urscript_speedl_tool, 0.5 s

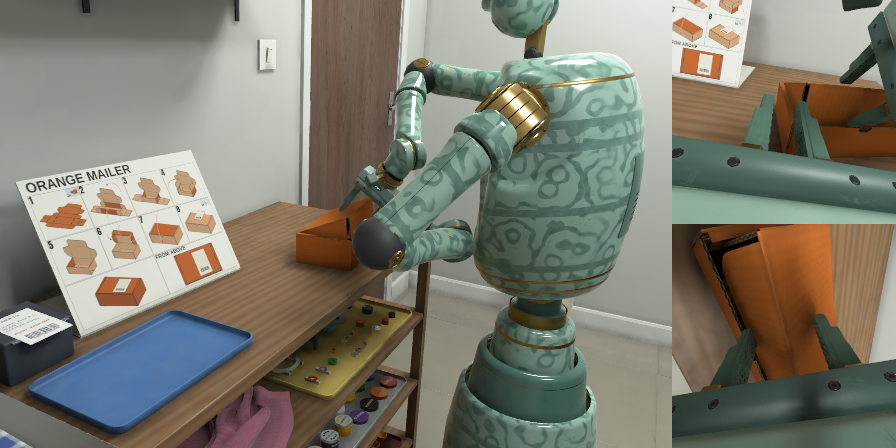R 60 427 1414, -55 81 21, -76 -59 27, 61. L 79 414 1282, -88 5 48, 48 7 87, 22. Base. Camera 535, 1 30 95, 100 -3 0

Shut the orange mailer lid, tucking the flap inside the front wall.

speedl(in_tool([0.001, -0.024, -0.002, 0.82, 0.02, -0.01]), a=5) # right
rq_move(81) # right
speedl(in_tool([-0.001, -0.098, 0.028, -0.14, -0.09, 1.13]), a=5) # left
rq_move(192) # left
set_base([0.000, 0.000, 0.000])
